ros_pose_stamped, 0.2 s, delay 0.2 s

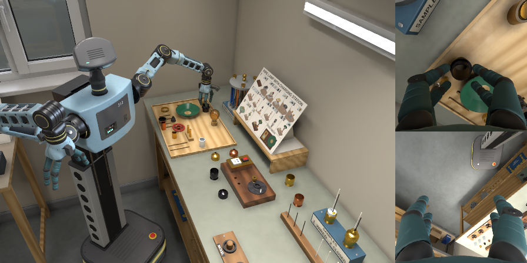R 270 -388 425, 0 0 -100, 0 100 0, 112, tips 19 -66 131, 19 66 131, -19 66 131, -19 -66 131. L 173 721 77, 0 0 -100, 6 -100 0, 38, tips 18 27 131, 19 -27 131, -19 -27 131, -19 27 131. Base. Camera 1037 -860 1175, -41 69 -59, 86 51 0
right_pose: {position: {x: 0.2701, y: -0.3885, z: 0.4249}, orientation: {x: 0.000, y: -1.000, z: 0.000, w: 0.001}}
right_gripper: {position: 0.1117}
right_thumb: {thumb_x: 0.0186, thumb_y: -0.0659, thumb_z: 0.1312}
right_index: {index_x: 0.0186, index_y: 0.0657, index_z: 0.1312}
right_middle: {middle_x: -0.0186, middle_y: 0.0657, middle_z: 0.1312}
right_ring: {ring_x: -0.0186, ring_y: -0.0657, ring_z: 0.1312}
left_pose: {position: {x: 0.1731, y: 0.7209, z: 0.0771}, orientation: {x: 1.000, y: 0.030, z: -0.001, w: 0.000}}
left_gripper: {position: 0.0382}
left_thumb: {thumb_x: 0.0185, thumb_y: 0.0272, thumb_z: 0.1312}
left_index: {index_x: 0.0186, index_y: -0.0271, index_z: 0.1314}
left_middle: {middle_x: -0.0186, middle_y: -0.0274, middle_z: 0.1312}
left_ring: {ring_x: -0.0186, ring_y: 0.0274, ring_z: 0.1309}
base: {forward: 0.0000, left: 0.0000, turn_left: 0.000}

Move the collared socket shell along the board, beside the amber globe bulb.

right_pose: {position: {x: 0.2705, y: -0.3879, z: 0.4250}, orientation: {x: 0.000, y: -1.000, z: -0.001, w: 0.001}}
left_pose: {position: {x: 0.1732, y: 0.7209, z: 0.0537}, orientation: {x: 1.000, y: 0.030, z: -0.001, w: 0.000}}
left_gripper: {position: 0.0383}
left_thumb: {thumb_x: 0.0181, thumb_y: 0.0267, thumb_z: 0.1312}
left_index: {index_x: 0.0186, index_y: -0.0273, index_z: 0.1314}
left_middle: {middle_x: -0.0186, middle_y: -0.0276, middle_z: 0.1312}
left_ring: {ring_x: -0.0186, ring_y: 0.0275, ring_z: 0.1309}
